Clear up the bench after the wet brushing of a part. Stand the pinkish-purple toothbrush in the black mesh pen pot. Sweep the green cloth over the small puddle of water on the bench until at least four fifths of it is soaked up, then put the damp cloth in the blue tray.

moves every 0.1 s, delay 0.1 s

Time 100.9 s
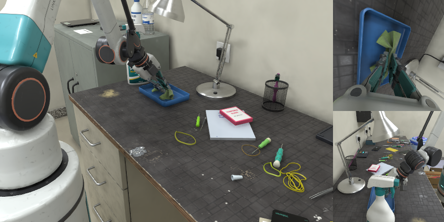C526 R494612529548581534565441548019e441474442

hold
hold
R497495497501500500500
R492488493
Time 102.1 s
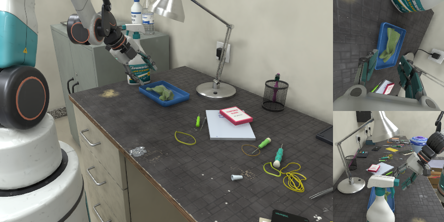C526 R475590515548580535565441547067e429459419

hold
hold
R500498499
hold
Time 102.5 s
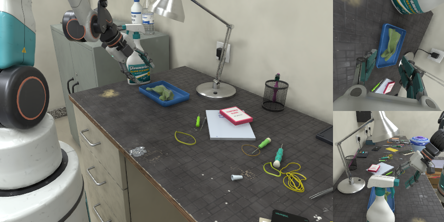C526 R474589514548580535565441547071e427457416

hold
hold
hold
hold
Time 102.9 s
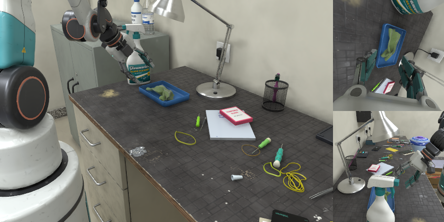C526 R473589514548580535565441547071e427457415

hold
hold
hold
hold
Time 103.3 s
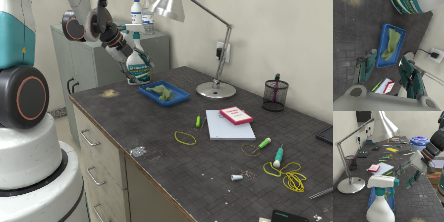C526 R473589514548580535565441547071e427457415

hold
hold
hold
hold
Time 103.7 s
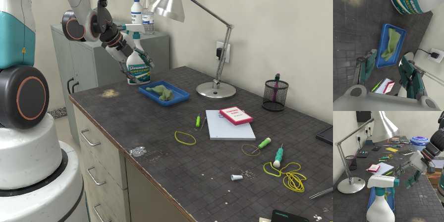C526 R473589514548580535565441547071e427457415

done
